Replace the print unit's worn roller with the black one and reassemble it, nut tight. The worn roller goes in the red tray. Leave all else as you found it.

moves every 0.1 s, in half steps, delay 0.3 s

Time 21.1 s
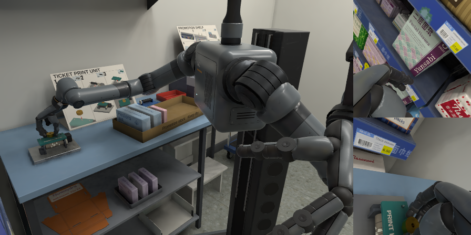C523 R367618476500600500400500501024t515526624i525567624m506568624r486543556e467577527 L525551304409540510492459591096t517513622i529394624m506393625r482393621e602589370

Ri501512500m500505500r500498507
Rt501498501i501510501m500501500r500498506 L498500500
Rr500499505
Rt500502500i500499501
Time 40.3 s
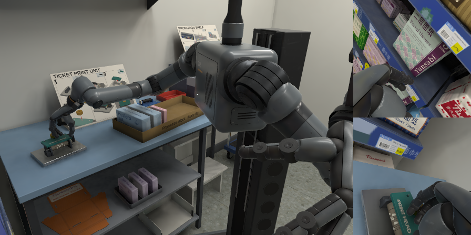C523 R384615473499600500400499500034t517519624i526573624m506568623r487540567e474581534 L526551304409540510492458591096t517513622i529394623m506393625r482393621e602589370

R451504502i501507501m500502500
R465500472m500501500
R481498459i500501500 L502502496
R482502466
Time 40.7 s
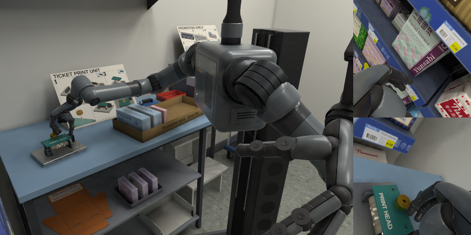C523 R378617481500600500400500501037t517519624i526573625m506573624r487540567e475580537 L525551305409540511493459591096t517513622i529394623m506393625r482393621e602589370

R482504480i500496500
R489502493 L500498502
hold
R500500502
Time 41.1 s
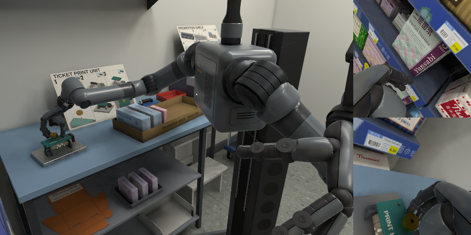C523 R373617473501600500400501501039t517519624i526576625m506574625r487540567e469579529 L525551304409540510492459591096t517513622i529394623m506393625r482393621e602589370

R502498504 L498500502
L498500500
Rt500504500i499495500m500496500
R500500500t500505500i499494500m500495500 L500500500
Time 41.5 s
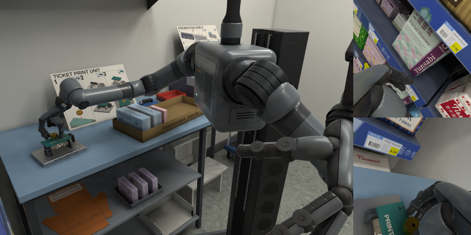C523 R372617473500600500400500501038t517519624i526574625m506574625r487540567e468579528 L525551305409540510492459591096t517513622i529394623m506393625r482393621e602589370

R500498500i499494500m500495500
Rt500504500i499494500m500495500
Rt500504500i499494500m500495500
Rt500504500i500498500m500495500
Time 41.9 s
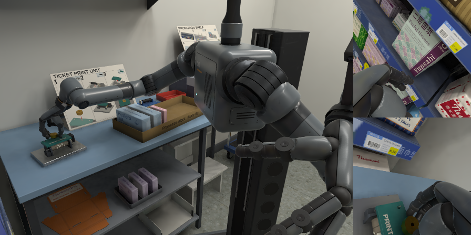C523 R372617473500600500400500501030t517523624i526570625m506570625r487540567e469579528 L525551305409540510492459591096t517513622i529394623m506393625r482393621e602589370

Rt500499500i500499499m500495500
Rt500504499i500495498m500498499
Rt501510498i499491498m500497498r500500497
R502498500t501514497i499490498m500495498
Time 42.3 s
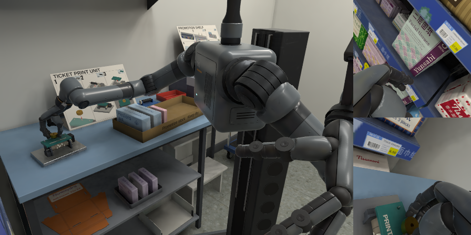C523 R372617473500600500400500501025t517525624i525567626m506565625r487540567e469579528 L525551305409540510492459591096t517513622i529394623m506393625r482393621e602589370

R502492500t501512497i499492498m500496498r500500497
R502482500r500500497
R500470500t501512497i499491498m500495498r500500497e493486505
R498466504t501510498m500496499r500500497e493482507
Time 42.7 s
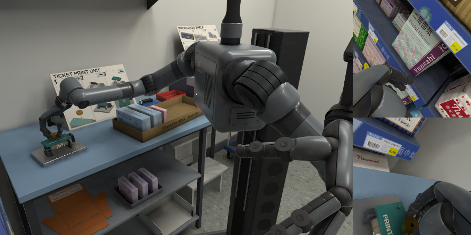C523 R372617473500600500400500501023t517526624i525566625m506565624r487540564e469579528 L525551305409540510492459591096t517513622i529394623m506393625r482393621e602589370

R494474515r500500497
R486492535t502511498
R473522561t502514496m500495498r500501497
R466546583t502515496i499491497
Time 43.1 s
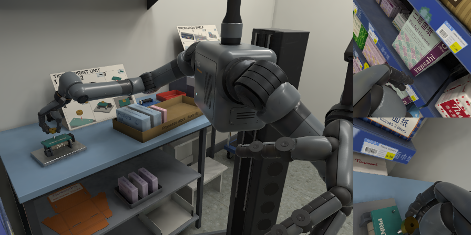C523 R372612473500600500400500501022t516526623i525566625m506564624r487540561e468577529 L525551305409540510492459591096t517513622i529394623m506393625r482393621e602589370

R462556594t502516496i499490497m500495498
R463552588r500501499
R471548571
R480546548 L502500498
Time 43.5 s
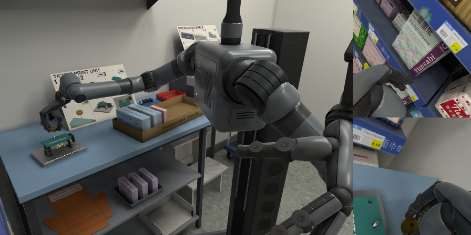C523 R365617488501600500400501501022t517526623i525565625m506564624r487541558e469576532 L525551305409540510492459591096t517513622i529394623m506393625r482393621e602589370

R489544523
R495538505
R500528500
R502516500
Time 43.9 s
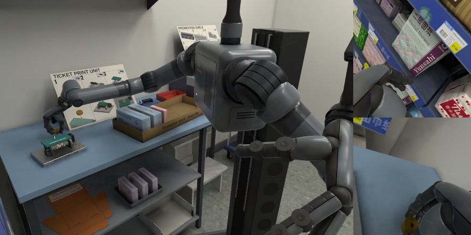C523 R359628502501600500400501501022t517526623i525565625m506564624r487542557e469576532 L525551305409540510492459591096t517513622i529394623m506393625r482393621e602589370

R500506500
hold
hold
R500504500t502513497i499491498r500501499
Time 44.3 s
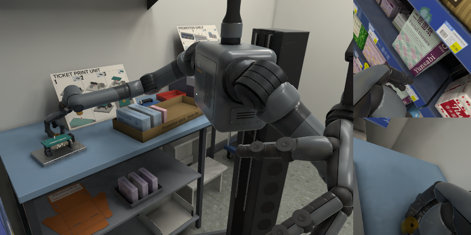C523 R359633502500600500400500501022t517526623i525565625m506564624r487542557e469578530 L525551304409540510492459591096t517513622i529394623m506393625r482393621e602589370

R502504502t501506499i500497499m500498499r500501500 L498500502
R502504500t500499500i500501500m500501500r500499500
R500504500i500501500r500499501 L500500500
R500504502t500499500i500502500m500502500 L498500500
Rt500499500i500503500m500503500
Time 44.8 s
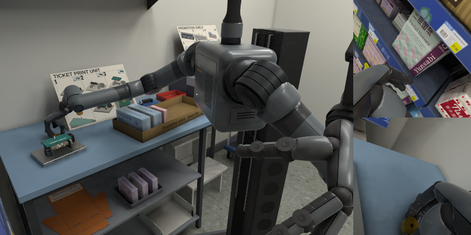C523 R359633502500600500400500501023t517525624i525566625m506564624r486543557e469578530 L525551305409540510492459591096t517513622i529394623m506393625r482393621e602589370

Rt500496500i501506500m500505500
Rt501490500i501514500m500511500r500499504
Rt501483499i502522499m500515500r500498506
Rt501481499i503528498m500518500r500498506
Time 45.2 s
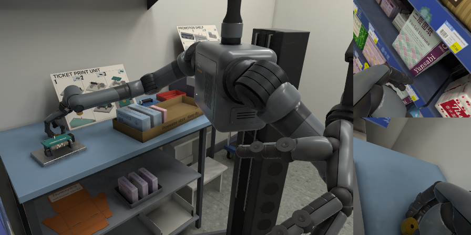C523 R359633502500600500400500501027t516523624i525566625m506567624r487542557e469578530 L525551304409540510492459591096t517513622i529394623m506393625r482393621e602589370

Rt500488499i502525497m500514500r500500505
Rt500495500i501513499m500511500r500500504
Ri500498501m500508500
R500502498i499491503m500506501 L500500500
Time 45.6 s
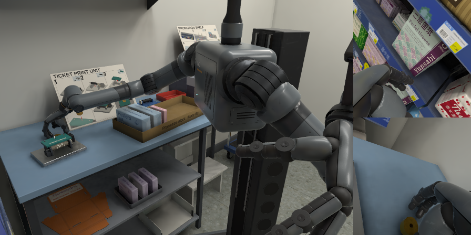C523 R359633502500600500400500501065t517506623i528591624m506583624r487540563e469578530 L525551305409540510492459591096t517513622i529394623m506393625r482393621e602589370

Rm500505501
Rm500503501
Ri500498500
R498502500
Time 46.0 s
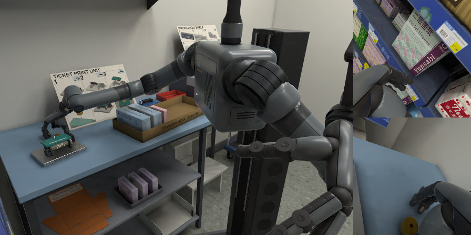C523 R359633502500600500400500501072t517503623i528593624m506591624r487540566e469578530 L525551304409540510492459591096t517513622i529394623m506393625r482393621e602589370

Rm500501500
R500492500
R500478500m500500501
R500458498498502500500m500498500e496482514
R503444492500506500500m500497500
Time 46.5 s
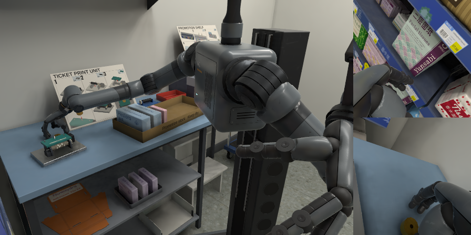C523 R359633502500600500400500501071t517503623i527590625m506593625r487540566e469578530 L525551304409540510492459591096t517513622i529394623m506393625r482393621e602589370

R508422483500512500500 L502500500
R514402471500518500500 L500500500
R517390460500526500500
R523392446500534500500
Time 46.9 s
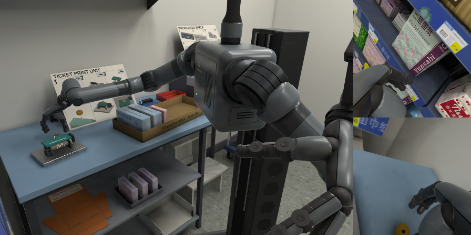C523 R360623501500600500400500504070t517503623i527590625m506591625r487540566e469576532 L525551305409540510492459591096t517513622i529394623m506393625r482393621e602589370

R528422433500544498500
R533464423502550498500
R536508418502552500500e475512437
R536538418502552500500e482520429
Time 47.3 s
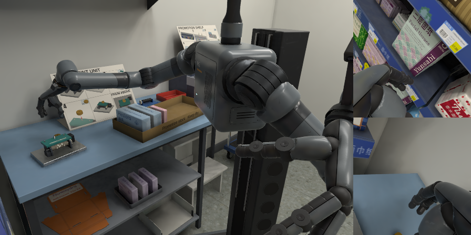C523 R364600491500600499403500526070t517503623i527590625m506590625r487540566e466572532 L525551305409540510492459591096t517513622i529394623m506393625r482393621e602589370

R526550439502538500500e489522440
R514548465500522500500
R508530487
R504512498500502498500
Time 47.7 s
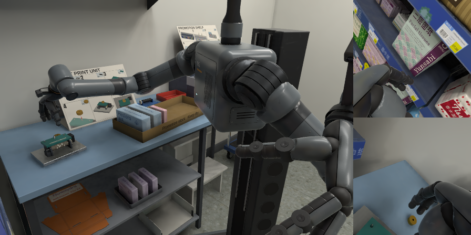C523 R372604474500600500420500560070t517503623i527590625m506590625r487540566e461574519 L525551304409540510492459591096t517513622i529394623m506393625r482393621e602589370

hold
hold
hold
hold
